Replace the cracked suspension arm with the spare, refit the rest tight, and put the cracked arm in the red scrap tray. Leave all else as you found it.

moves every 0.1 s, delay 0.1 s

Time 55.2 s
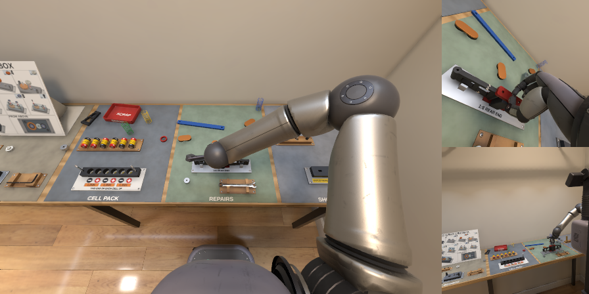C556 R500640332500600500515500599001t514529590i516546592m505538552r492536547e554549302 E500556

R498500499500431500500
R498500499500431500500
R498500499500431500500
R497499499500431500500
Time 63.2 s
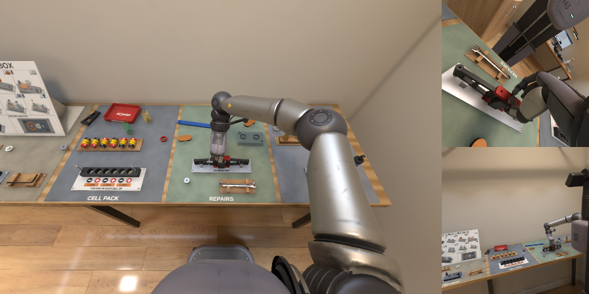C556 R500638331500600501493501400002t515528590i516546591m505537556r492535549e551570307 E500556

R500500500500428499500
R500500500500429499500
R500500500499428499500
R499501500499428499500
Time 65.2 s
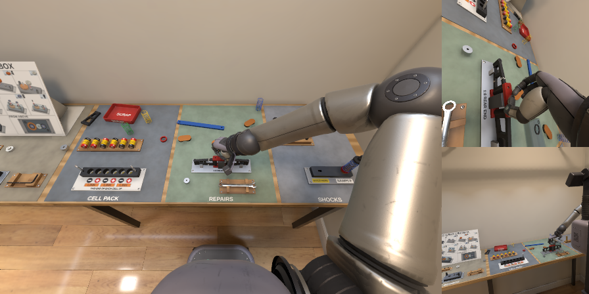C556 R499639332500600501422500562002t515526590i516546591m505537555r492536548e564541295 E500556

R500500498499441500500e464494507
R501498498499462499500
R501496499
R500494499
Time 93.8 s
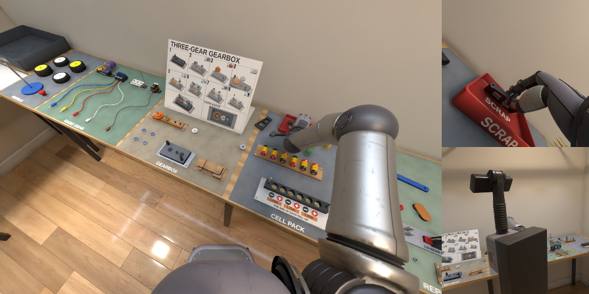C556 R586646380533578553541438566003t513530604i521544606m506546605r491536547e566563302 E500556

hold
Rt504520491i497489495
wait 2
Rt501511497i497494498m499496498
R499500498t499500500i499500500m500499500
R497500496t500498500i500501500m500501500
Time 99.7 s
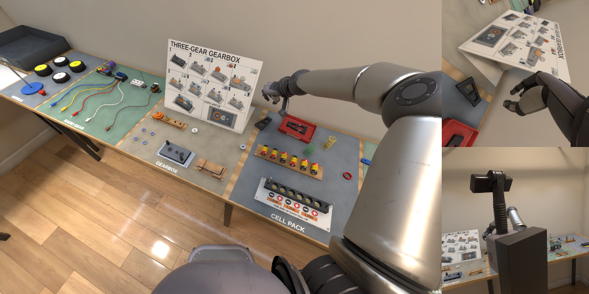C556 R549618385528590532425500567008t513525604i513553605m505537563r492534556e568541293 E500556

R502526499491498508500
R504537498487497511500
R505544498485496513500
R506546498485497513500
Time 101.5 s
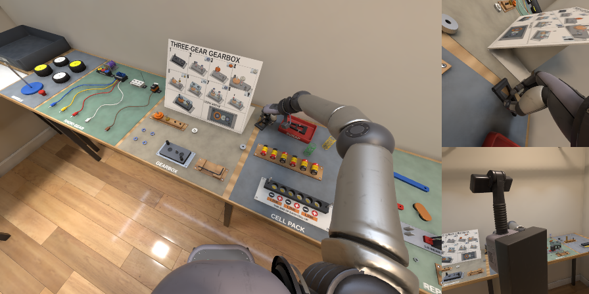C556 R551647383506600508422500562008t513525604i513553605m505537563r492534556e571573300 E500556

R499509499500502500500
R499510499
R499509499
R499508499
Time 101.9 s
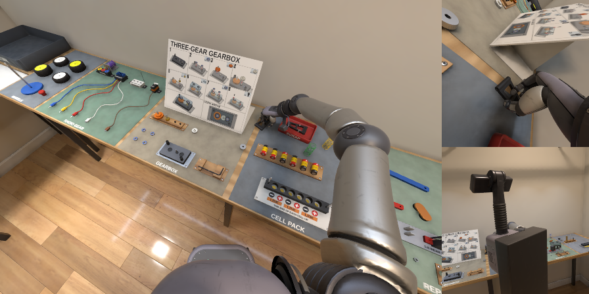C556 R551651383506600508423500564008t513525604i513553605m505537563r492534556e571574300 E500556

R499506499
hold
hold
hold
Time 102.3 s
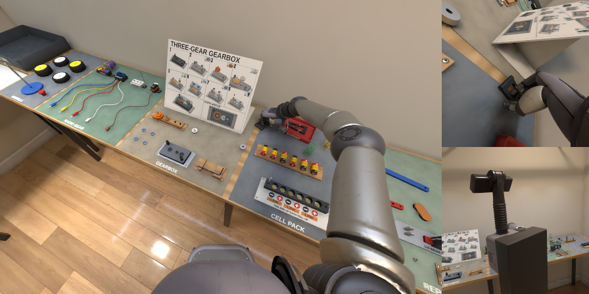C556 R551653383506600508423499564008t513525604i513553605m505537563r492534556e570576301 E500556

Rt500504500i501495500
hold
Ri501494500
Rt500503501i501494500
Rt500503501i501494500
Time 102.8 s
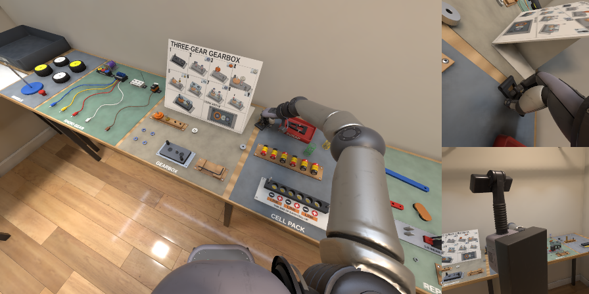C556 R551653383506600508423499564003t513528604i513550606m505537563r492534556e570576301 E500556

Rt500504500i501493499
Rt500506500
Rt500506498i501493498
Rt501512495i502487495m500500497r500500498
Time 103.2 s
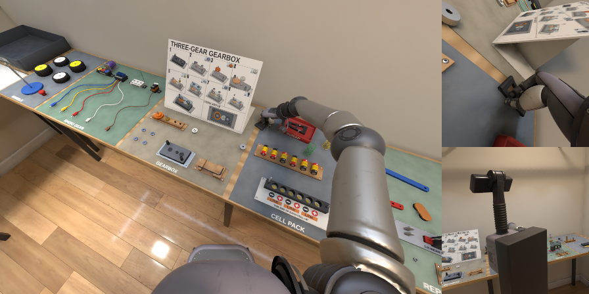C556 R551653383506600508423499564000t513531605i514546606m505537563r492534556e570576301 E500556

Rt501518492i503481491
Rt502518492i503480491r500500497
Rt502518493m500500497
Rr500500498
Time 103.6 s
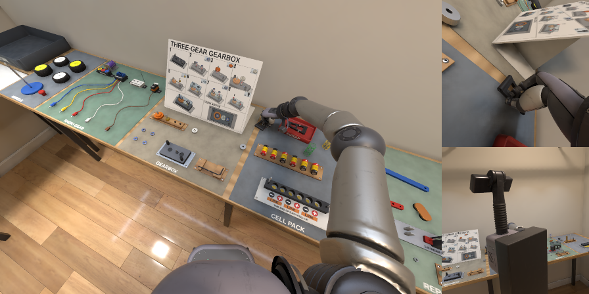C556 R551653383506600508423499564000t512531604i515545606m505537560r492534553e570576301 E500556

Rm500500497r500500498
hold
Rm500500497r500500498
Rt503517494i502483493r500500498
R499499499t503515495i502485494m500500498r500500498
R499498499t502513496i501486495m500500498r500501498
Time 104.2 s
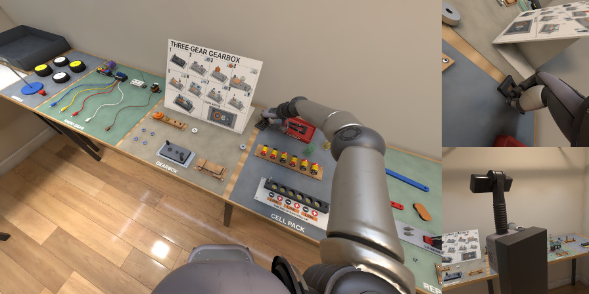C556 R551653383506600508423499564000t513531605i514545606m505537555r492534550e570576301 E500556

R500494499i501488495m500501498r500501498
R500489499t502512496
R499485499t502511496i502489496r500501499
R499483499r500501499
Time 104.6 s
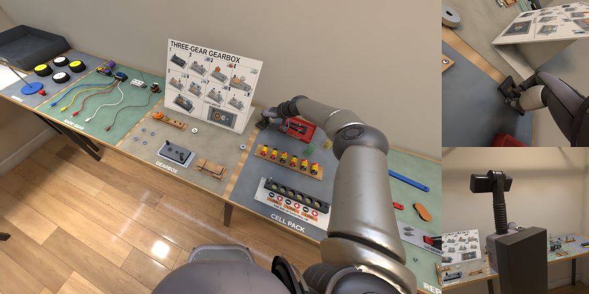C556 R551651383506600508423500564000t513531605i514545606m505538553r492535548e570575300 E500556

R499486499
R499490499t502510497r500501499
hold
hold
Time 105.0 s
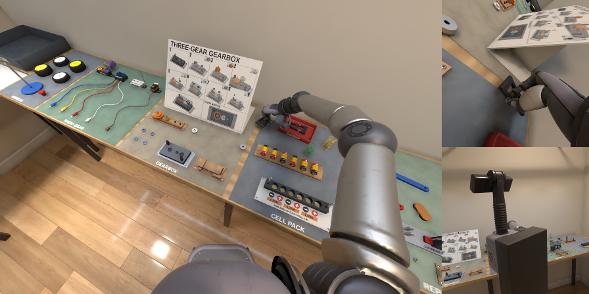C556 R551647383506600508423500564000t513531605i514546606m505538553r491536547e571572300 E500556

Ri502489496
hold
hold
R499496500
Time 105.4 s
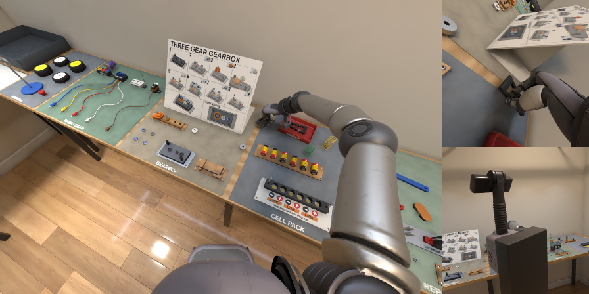C556 R551647383506600508423500564000t513531605i514545606m505538553r491536546e571571300 E500556

R499493500
R499483499
R499473499
R499464498500501500500
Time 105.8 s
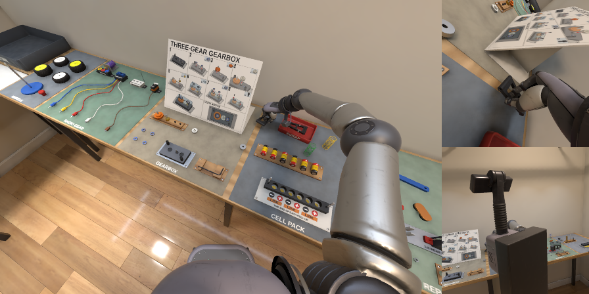C556 R551644383506600508423500564000t513531605i514545606m505538553r491536546e572570300 E500556

R498460497499503499500
R495463492498509499500
R493468488497515498500
R491474483496521498500
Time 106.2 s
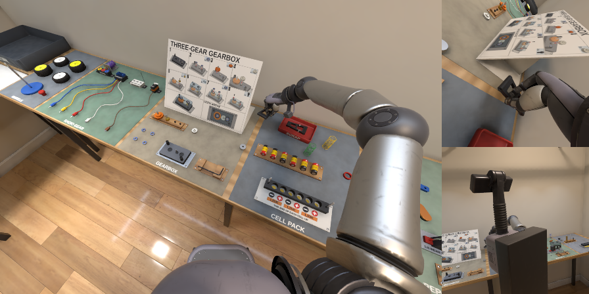C556 R550632382507600506427501568000t513531605i514545606m505538553r491536546e573561298 E500556

R490478479495525497500
R490481477494528497500
R490481477494530497500
R490481477495530497500
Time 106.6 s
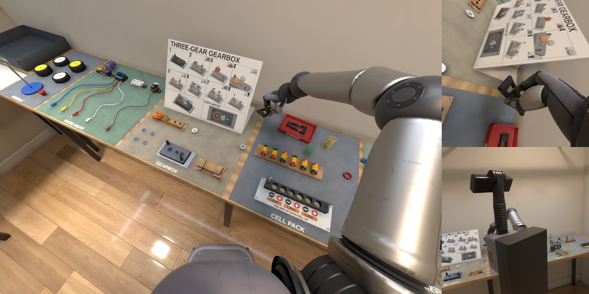C556 R547625375511599498449507586000t513531605i514545606m505538553r491536546e568544294 E500556

R491482477495530497500
R491483478494530498500
R491485480493530498500
R490488481493529500500
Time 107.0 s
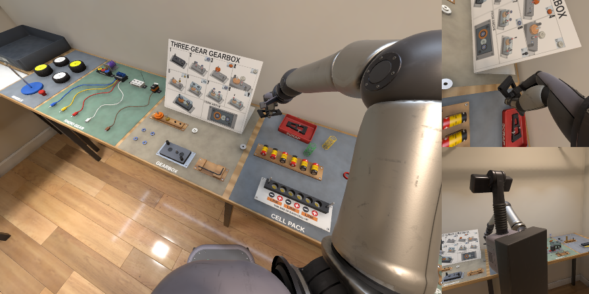C556 R544619368511599488481514597000t513531605i514545606m505538553r491536546e552530291 E500556

R490491483492529501500
R490493483492529502500
R490494484491529502500
R490494483491529502500
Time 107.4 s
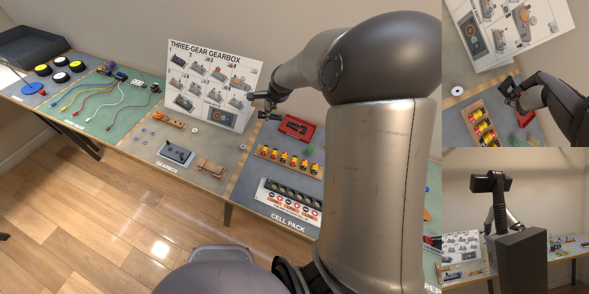C556 R541616362503597476514523596000t513531605i514545606m505538553r491536546e536525289 E500556

R490494484491529502500
R490494483492528503500
R490494484492528503500
R491494484493528505500e491498497
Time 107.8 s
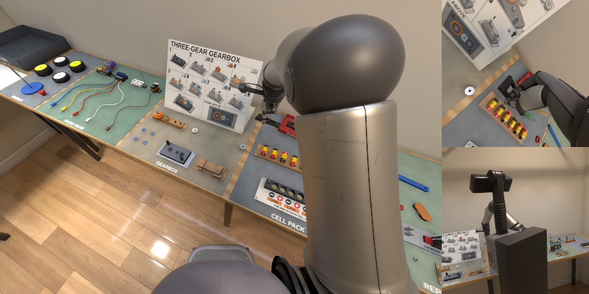C556 R538614356491594467544533583000t513531605i514545606m505538553r491536546e527525287 E500556

R491495485494528506500e501496498
R491496485494528508500e507495497
R492497485495528508500e506496497
R492497485495528509500
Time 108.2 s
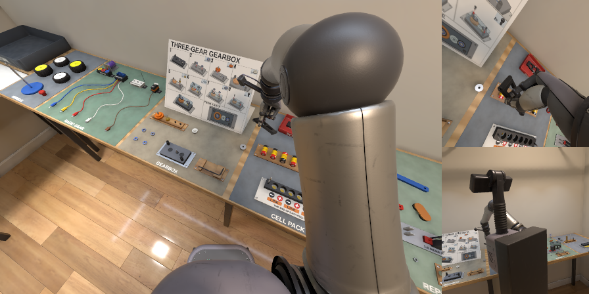C556 R534613351473590466565543562000t513531605i514545606m505538553r491536546e525525286 E500556

R491497485495528509500
R491497485495528509500
R491497485495528509500
R491497485496528509500i501490497
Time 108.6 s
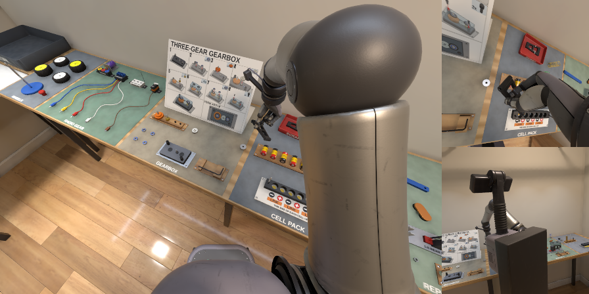C556 R531612346454585474577553536000t513531605i514545606m505538553r491536546e526523285 E500556

R491497485498528510500
R490498485500528510500
R490499486501528510500
R490499486502528510500
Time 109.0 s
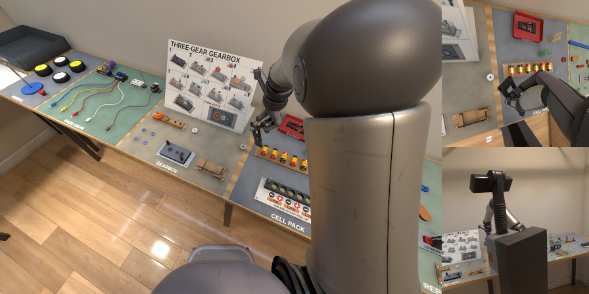C556 R528611342438578490577563509000t513531605i514546606m505538553r491536546e526521282 E500556

R490500487503528510500
R490500486503528511500
R489500487504528511500
R489500486504528510500
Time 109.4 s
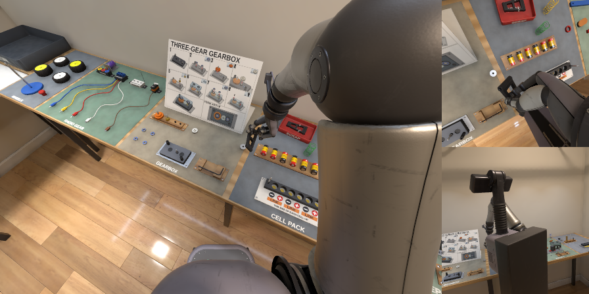C556 R524611339430570514568572487000t513531605i514546606m505538553r491536546e527517277 E500556

R489500487504527510500
R488500487505527509500
R487501488507527508500
R487502489508528507500
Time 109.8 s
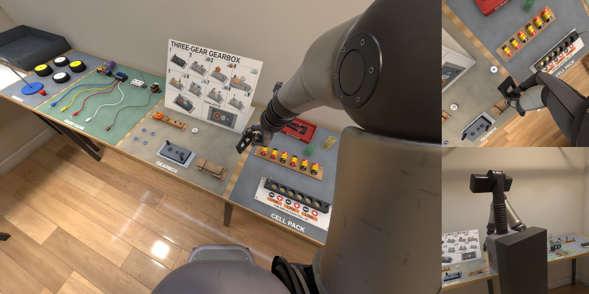C556 R520611336431560541553580472000t513531605i514546606m505538553r491536546e528513272 E500556

R487502489509528506500
R487503489510527506500
R487503490510527505500
R487504490510527505500
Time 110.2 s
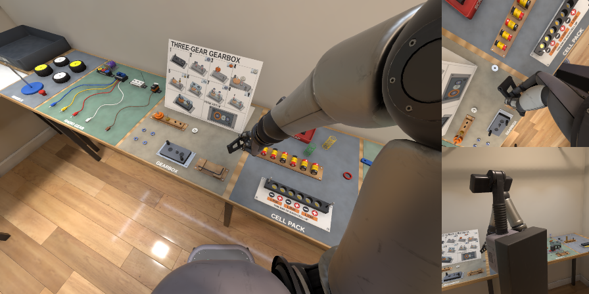C556 R516612333444549567536587467000t513531605i514546606m505538553r491536546e531510267 E500556

R487504490510527505500
R486503490511526505500
R486502492514525504500
R481503495519522503500
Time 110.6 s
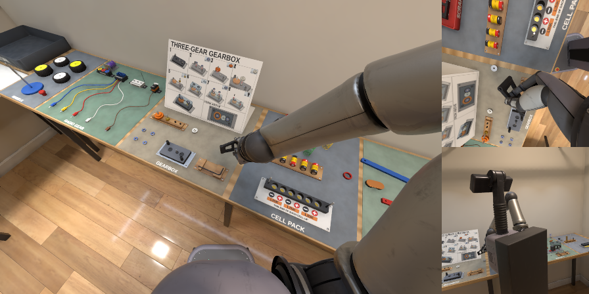C556 R512613330465538586521592468000t513531605i514546606m505538553r491536546e551513272 E500556

R476505496523518503500
R474506497524515502500
R476506497522512502500
R482504497517508502500
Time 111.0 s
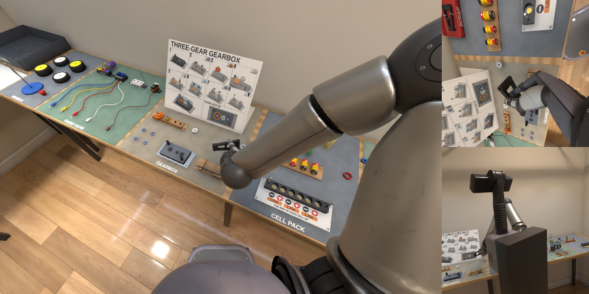C556 R506615329484515598514598488000t513531605i514546606m505538553r491536546e550523286 E500556

R488502498511504501500
R494501498506502501500
R498500499
hold
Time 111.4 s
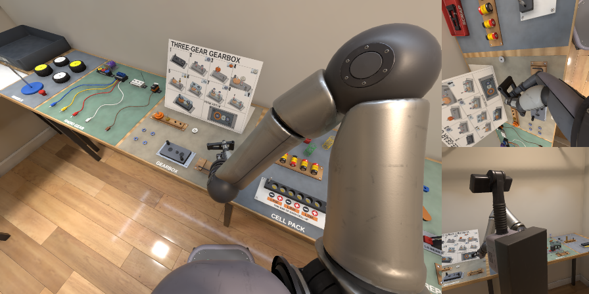C556 R503615329490502599512599499000t513531605i514546606m505538553r491536546e540529292 E500556

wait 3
R500500500
hold
R500500500
R500500500
hold
hold
B500498499
B498492496
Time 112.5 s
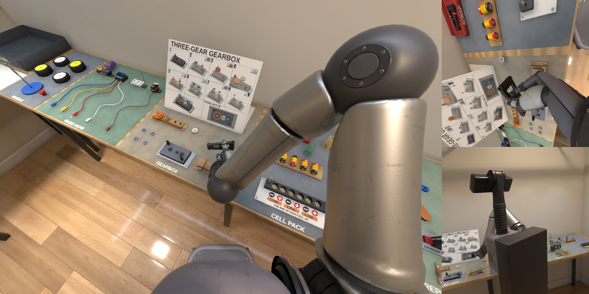C556 R503615329490501599512599500000t513531605i514546606m505538553r491536546e540529292 E500556

B496484491
B494475486
B492466482
B489459478
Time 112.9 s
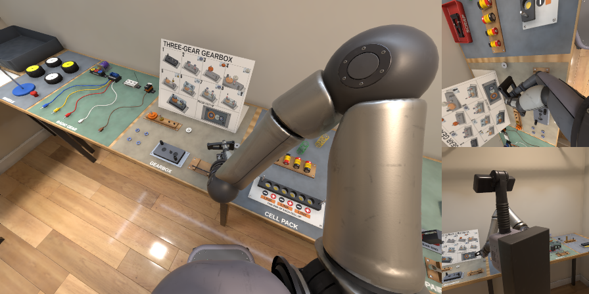C556 R503615329490502599512599500000t513531605i514546606m505538553r491536546e541529292 E500556

B488453474
B486447470
B485442467
B483438466
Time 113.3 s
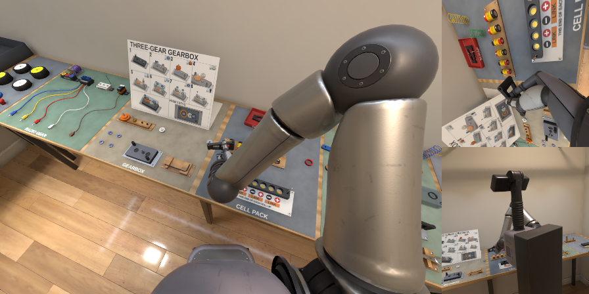C556 R503615329490502599512599500000t513531605i514546606m505538553r491536546e541529292 E500556

B483435464
B482433463
R500499499 B482433463
B482434463
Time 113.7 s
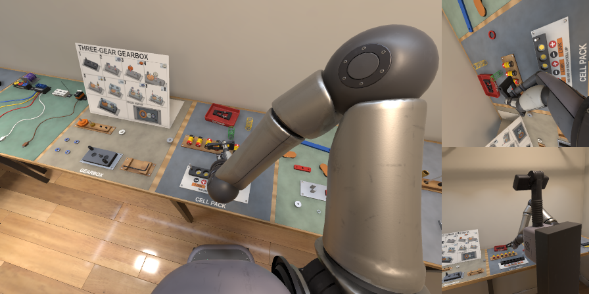C556 R503615329490502599512599500000t513531605i514546606m505538553r491536546e540529292 E500556

B483435463
B483437465
B484441467
B486446470
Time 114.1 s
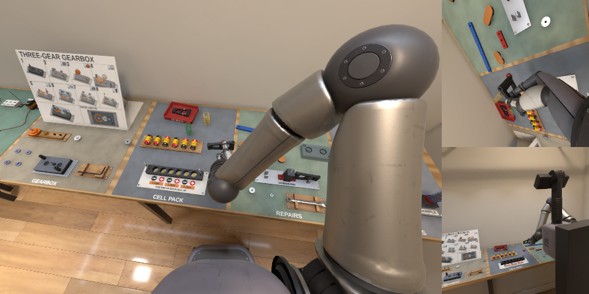C556 R503615329490501599512599500000t513531605i514546606m505538553r491536546e540529292 E500556

B488451473
R497500500500500499500 B489458477
B491465481
B493473485
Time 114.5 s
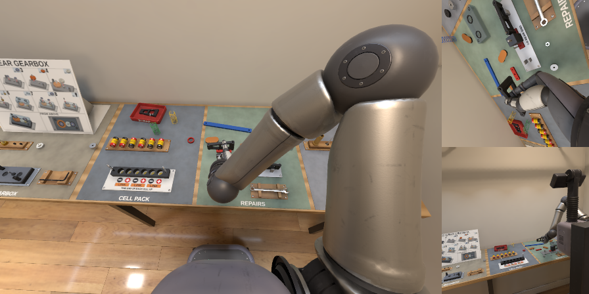C556 R502615329490501599512599500000t513531605i514546606m505538553r491536546e539529292 E500556

B496481489
B498490494
hold
hold
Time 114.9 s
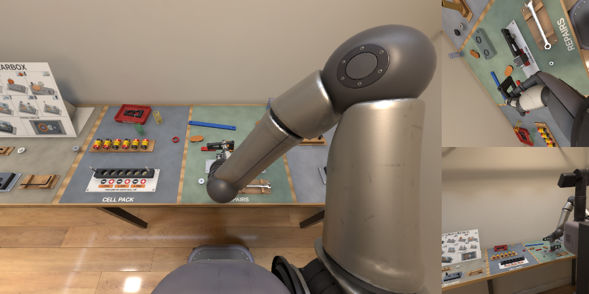C556 R502615329490501599512599500000t513531605i514546606m505538553r491536546e538529292 E500556

hold
hold
hold
R500502500
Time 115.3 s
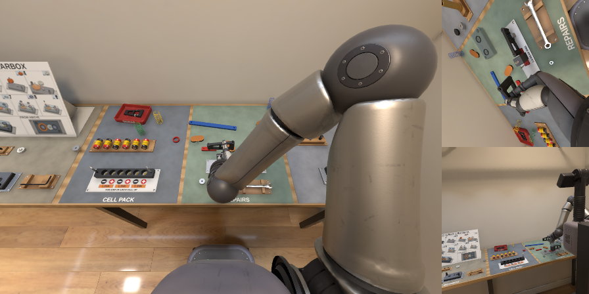C556 R503615329490502599513599500000t513531605i514546606m505538553r491536546e540529292 E500556

R498506500499501500500
R497516500497501501500
R496525500495502502500
R497529500495502502500
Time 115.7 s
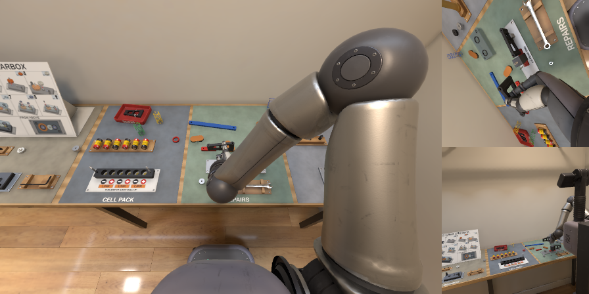C556 R502617329490503600512599499000t513531605i514545606m505538553r491536546e539531293 E500556

R497528499495502502500
R498520499
R499512499
hold
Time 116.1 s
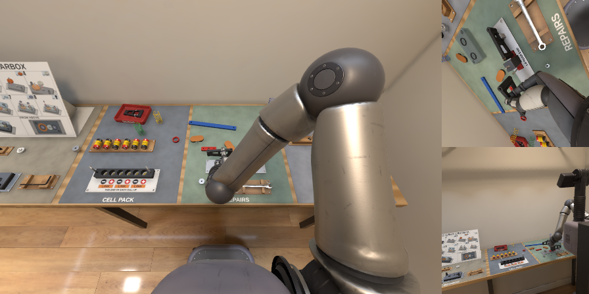C556 R502627329492508599510599493000t513531605i514545606m505538553r491536546e537537298 E500556

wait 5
R499500500
hold
R498500499
hold
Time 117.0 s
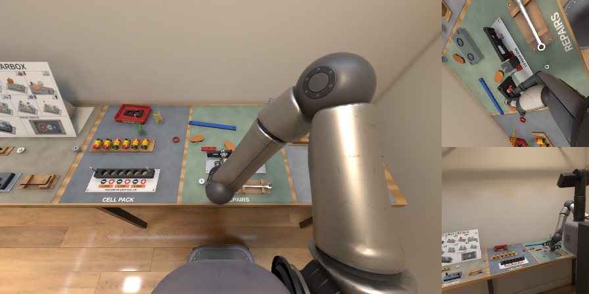C556 R502628329493508599510599492000t513531605i514545606m505538553r491536546e537539299 E500556

R499499499
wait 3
R500500499
R501502499
R501503499500499500500
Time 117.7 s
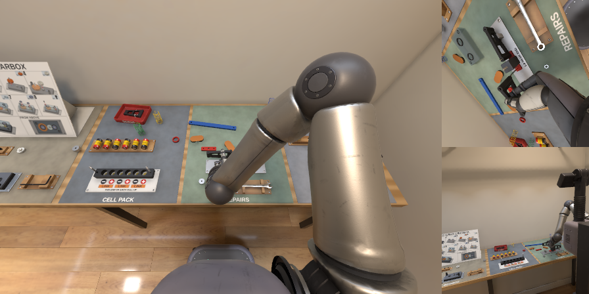C556 R501628329493508599510599492000t513531605i514545606m505538553r491536546e537539299 E500556

R501505500
R500505500
R500507500
R500508499
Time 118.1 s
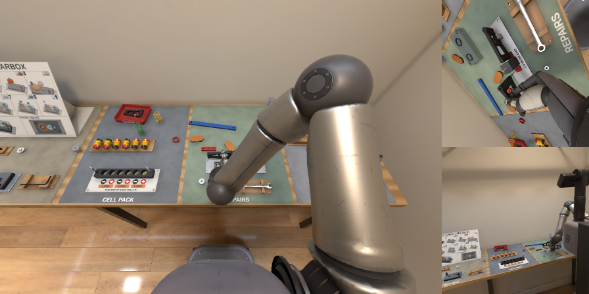C556 R502630329492508599510599492000t513531605i514545606m505538553r491536546e537540299 E500556

R500511499e491509503
R499514499e491511505
R499516500
R499517500
